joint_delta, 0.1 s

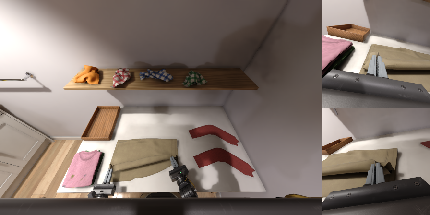R joints -1 20 -82 82 59 -1 -155, 356 -75 830, 91 34 -24, 35 -94 0, 2. L joints -27 28 -47 82 59 22 -143, 283 322 834, 99 1 -13, 1 -100 0, 3. Torso joints 915. Base. Head 0 48. Camera 129 0 1609, 67 0 -74, 0 -100 0

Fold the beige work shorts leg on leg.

R497503500509494487500498 L494508496512493481495497 B500500500 E501500
